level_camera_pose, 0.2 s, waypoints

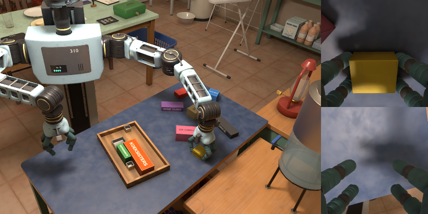R -329 799 750, 0 100 0, -91 0 -42, 43, tips 19 -30 131, 19 30 131, -19 30 131, -19 -29 131. L 215 895 840, 0 100 0, 69 0 -72, 48, tips 19 31 131, 19 -33 131, -19 -33 131, -19 32 131. Base. Camera 913, 3 62 78, 100 -5 0
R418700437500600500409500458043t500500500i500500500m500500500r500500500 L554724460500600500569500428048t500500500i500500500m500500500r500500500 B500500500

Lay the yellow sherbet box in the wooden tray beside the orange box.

R421698440509600502409509461043 L553719460500600500569500428033t500487497i500519495m500521495r500481495
